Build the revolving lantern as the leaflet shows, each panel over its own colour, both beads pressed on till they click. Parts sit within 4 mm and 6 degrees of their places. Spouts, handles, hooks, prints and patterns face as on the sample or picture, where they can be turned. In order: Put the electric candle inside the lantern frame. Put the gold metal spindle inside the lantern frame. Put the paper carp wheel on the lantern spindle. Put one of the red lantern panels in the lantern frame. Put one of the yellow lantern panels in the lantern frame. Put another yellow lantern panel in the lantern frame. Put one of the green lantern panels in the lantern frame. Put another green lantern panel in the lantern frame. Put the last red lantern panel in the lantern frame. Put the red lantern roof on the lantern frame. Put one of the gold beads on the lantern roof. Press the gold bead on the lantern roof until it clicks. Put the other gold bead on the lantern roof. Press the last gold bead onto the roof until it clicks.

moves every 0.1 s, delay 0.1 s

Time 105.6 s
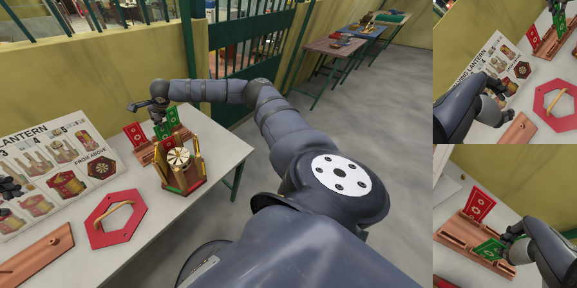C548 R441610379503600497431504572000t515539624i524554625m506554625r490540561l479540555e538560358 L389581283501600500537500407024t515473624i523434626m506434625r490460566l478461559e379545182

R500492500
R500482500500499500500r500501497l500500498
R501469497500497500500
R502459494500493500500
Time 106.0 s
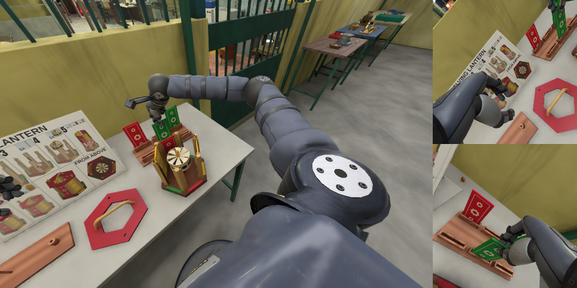C548 R441605379503600497430504572000t515539624i524554625m506554625r490541558l479541553e538558358 L389582283501600500537500407024t515473624i523434626m506434625r490460566l478461559e379545182

R503452489500485501500r499501499l500501499e509480501 Le500500500
R505450484499478502500e512479500 Le500499500
R506448481499476502500
R506448481499475501500r500501499l500501499
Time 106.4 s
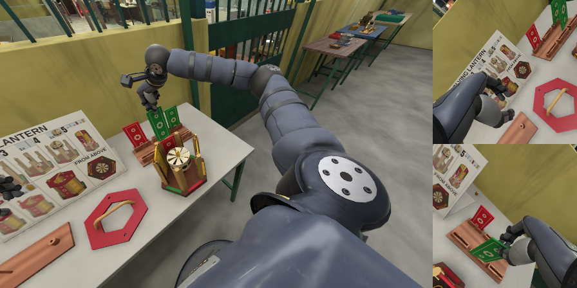C548 R442584373502600497415503552000t515539624i524554625m506554625r490542557l478541552e541551359 L389582283501600500537500407024t515473624i523434626m506434625r490460566l478461559e379545182

R506448481499475501500
R505448482498475501500
R505448481498474501500
R506449479499474501500
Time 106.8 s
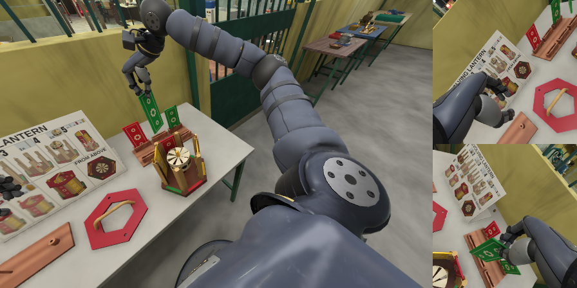C548 R445561365501600496402502518000t515539624i524554625m506554625r490543556l478542551e542544358 L389582283501600500537500407024t515473624i523434626m506434625r490460566l478461559e379545182

R508453474499473501500e488482497
R509457469498472501500e488482496
R511465463498472500500
R512475457498472500500
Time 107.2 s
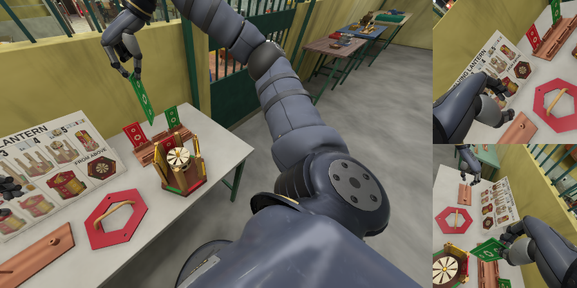C548 R448542353502600495403500477000t515539624i524554625m506554625r490543556l478542551e537537357 L389582283501600500537500407024t515473624i523434626m506434625r490460566l478461559e379545182

R513487453498472500500
R514499451498472500500
R513513455498472499500e494510501
R511524463497472499500
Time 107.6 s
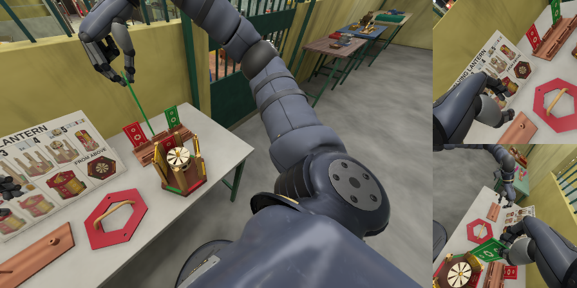C548 R454537333503600494421499439000t515539624i524554625m506554625r490543556l478542551e533536356 L389581283501600500537500407024t515473624i523434626m506434625r490460566l478461559e379545182

R507536473497472499500
R504544482498473499500
R502545490498476499500
R501539496498481499500
